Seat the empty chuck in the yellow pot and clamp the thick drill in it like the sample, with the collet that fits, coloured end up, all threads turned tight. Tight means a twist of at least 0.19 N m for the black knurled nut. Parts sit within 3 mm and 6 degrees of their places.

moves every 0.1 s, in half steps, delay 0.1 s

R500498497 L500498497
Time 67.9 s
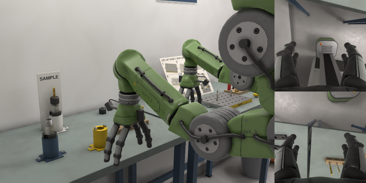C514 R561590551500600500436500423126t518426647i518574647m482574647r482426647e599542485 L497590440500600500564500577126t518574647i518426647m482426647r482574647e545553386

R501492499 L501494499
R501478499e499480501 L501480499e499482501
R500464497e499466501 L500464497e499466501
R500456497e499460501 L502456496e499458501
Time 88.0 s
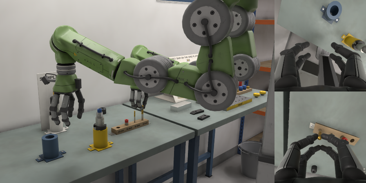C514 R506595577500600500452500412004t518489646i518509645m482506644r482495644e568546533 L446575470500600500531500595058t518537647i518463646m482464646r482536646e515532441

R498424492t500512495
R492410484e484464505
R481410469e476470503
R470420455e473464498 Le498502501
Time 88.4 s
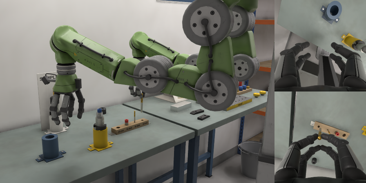C514 R503576573500600501452501412004t518489646i518509645m482506644r482495644e566538533 L446575470500600500531500595058t518537647i518463646m482464646r482536646e515532441

R459440441
R450454430e467474488
R447464422
R446470420
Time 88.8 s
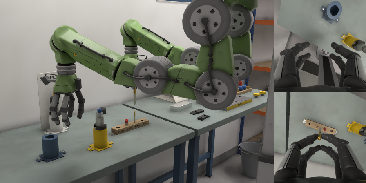C514 R493568559500600501452501412004t518489646i518509645m482506644r482495644e560532529 L446575470500600500531500595058t518537647i518463646m482464646r482536646e515533441

R446472420
R447474422
R449472424
R447472422
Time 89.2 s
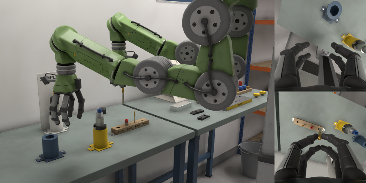C514 R481562542501600501452501412004t518489646i518509645m482506644r482495644e552525524 L446575470500600500531500595058t518537647i518463646m482464646r482536646e515533441

R447472422
R447474422
R447472422
R451474427e453478473
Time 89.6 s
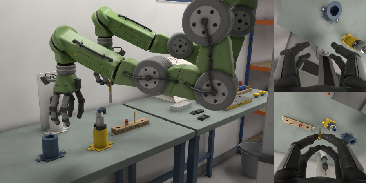C514 R469557525501600501452501412004t518489646i518509645m482506644r482495644e542517518 L446575470500600500531500595058t518537647i518463646m482464646r482536646e515533441

R463490443
R477508462
R490508483
hold
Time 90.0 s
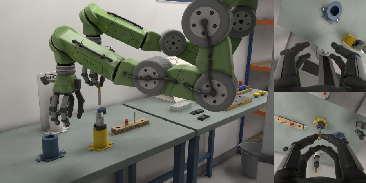C514 R462557515501600501452501412004t518489646i518509645m482506644r482495644e536516514 L446575470500600500531500595058t518537647i518463646m482464646r482536646e515533441

hold
hold
Rt500513494i500484493
hold
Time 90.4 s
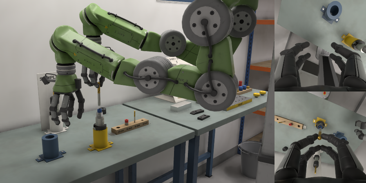C514 R462556516500600500452500412004t518489646i518509646m482506644r482495644e536517515 L446575470500600500531500595058t518537647i518463646m482464646r482536646e515533441

R503504501
R506510501
R506516501
R504516502
